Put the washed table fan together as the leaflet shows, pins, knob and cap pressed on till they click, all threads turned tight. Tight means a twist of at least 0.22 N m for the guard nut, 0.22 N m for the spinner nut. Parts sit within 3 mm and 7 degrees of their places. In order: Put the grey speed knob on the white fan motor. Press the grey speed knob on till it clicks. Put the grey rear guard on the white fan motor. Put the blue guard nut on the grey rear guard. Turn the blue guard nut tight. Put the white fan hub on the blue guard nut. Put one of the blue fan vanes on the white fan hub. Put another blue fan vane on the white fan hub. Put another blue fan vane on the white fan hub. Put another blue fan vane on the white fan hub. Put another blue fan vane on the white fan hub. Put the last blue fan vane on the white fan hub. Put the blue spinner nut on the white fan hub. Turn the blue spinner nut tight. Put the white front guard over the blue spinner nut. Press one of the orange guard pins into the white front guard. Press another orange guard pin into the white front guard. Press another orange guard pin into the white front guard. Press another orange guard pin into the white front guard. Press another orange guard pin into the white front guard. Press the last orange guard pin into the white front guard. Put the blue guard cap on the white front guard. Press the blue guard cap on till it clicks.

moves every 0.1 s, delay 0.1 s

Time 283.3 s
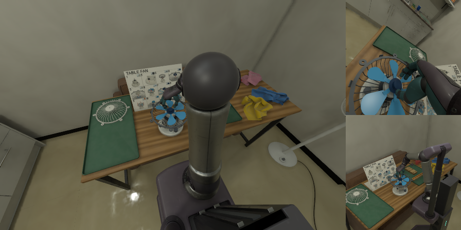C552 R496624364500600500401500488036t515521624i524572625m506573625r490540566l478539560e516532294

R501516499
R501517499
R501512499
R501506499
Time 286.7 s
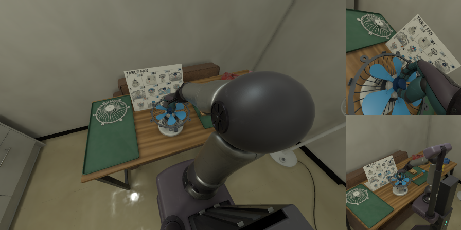C552 R496630365500600501441500580028t512526624i524568625m506570625r490542556l478542551e526528274

hold
hold
hold
R501503500500504499500
R501503499500508500500
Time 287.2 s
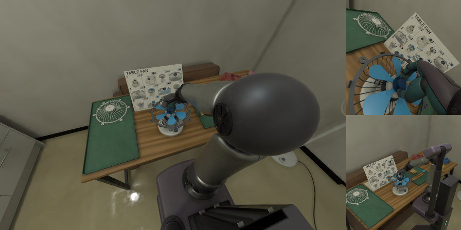C552 R496630364500600501442499582028t512526624i524568625m506570625r490542556l478542551e526528273

R501503499500511500500
R501503500499513500500
R501503500499514499500
R501503500499515499500
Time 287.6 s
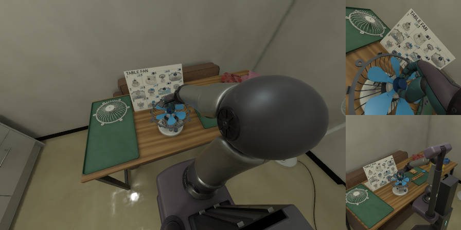C552 R495631364500600501452499588028t511526624i524567625m506570625r490542556l478542551e527528272

R502503500500515500500
R502503500500515500500
R502503500500515500500
R501503500499516499500
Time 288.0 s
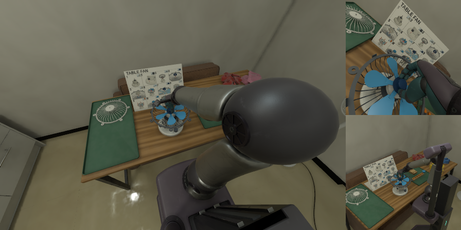C552 R495631365500600501468499595027t509526624i523567625m506570625r490542556l478542551e529528271

R502503500499516499500
R502503500499515500500
R502503499499512500500
R502503499499509500500
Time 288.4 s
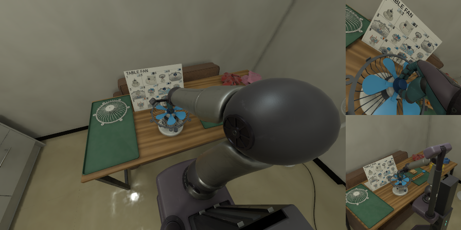C552 R495631365500600501485499599027t508526624i523566625m507571625r490542556l478542551e529528270

R502503499499507499500
R502503499499507499500
R502503499499506499500
R502502499499506500500
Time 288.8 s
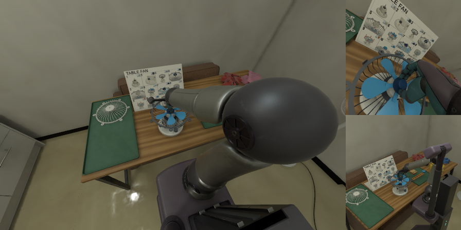C552 R495631365500600501493499600027t507527623i523565624m506571625r490542556l478542551e528528271

R501500500500499500500
hold
hold
hold
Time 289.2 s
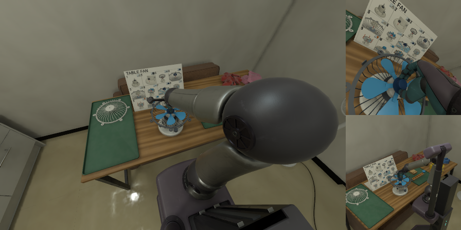C552 R495631365500600502494498600027t508526623i523566625m506571625r490542556l478542551e528528271

hold
R501501500500503500500
R501502500500506500500
R501503500500508500500
